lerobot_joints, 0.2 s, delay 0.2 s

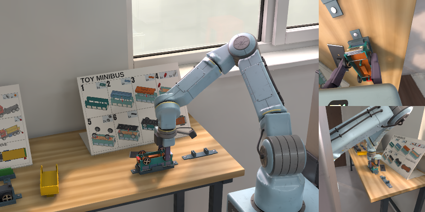R joints -77 -57 -114 121 -87 64 -12, 289 -364 56, 0 0 -100, 1 100 0, 57. Torso joints 502. Camera 876 1131 1016, -32 -85 -43, -94 35 0
{"j1.pos": -76.6, "j2.pos": -56.8, "j3.pos": -113.8, "j4.pos": 121.3, "j5.pos": -86.8, "j6.pos": 64.2, "j7.pos": -12.4, "grip.pos": 79, "t1.pos": 501.9}

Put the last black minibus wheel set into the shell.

{"j1.pos": -76.5, "j2.pos": -56.7, "j3.pos": -113.6, "j4.pos": 121.2, "j5.pos": -86.4, "j6.pos": 64.4, "j7.pos": -12.9, "grip.pos": 72, "t1.pos": 501.9}
